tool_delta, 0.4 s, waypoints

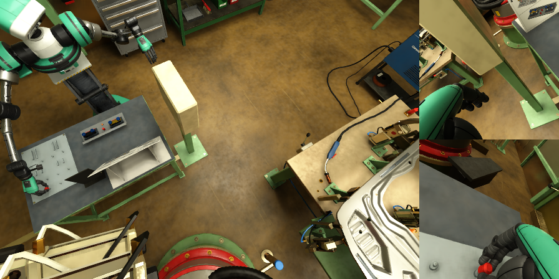R -1010 1232 121, 0 100 0, 18 0 -98, 7, tips 15 36 124, 24 58 125, 6 58 125, -10 40 58, -21 40 53. L -418 1038 999, 0 100 0, -63 0 78, 96, tips 15 12 123, 21 -106 124, 4 -106 125, -13 -107 122, -28 -104 102. Base. Camera 1415, 2 94 35, 100 -2 0

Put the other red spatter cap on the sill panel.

R530461458500500472493t501510497i499496498m500495498r499503498l500501498 L500500500500500500500 B500500500
